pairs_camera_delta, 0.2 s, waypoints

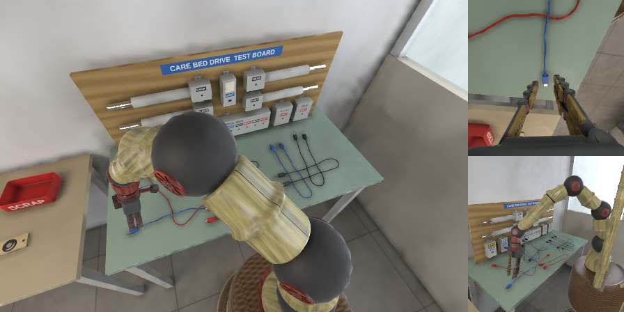R -375 240 775, -22 70 68, 50 68 -54, 36. Base. Head -19 52. Camera 1643, 0 -62 -79

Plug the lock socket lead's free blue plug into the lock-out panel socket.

position x=-4 y=+7 z=+5 rotation rx=-0.1 ry=-0.3 rz=+0.1 | base forward=+0 left=+0 turn_left=+0.0 | head pan=-0.9 tilt=+0.0
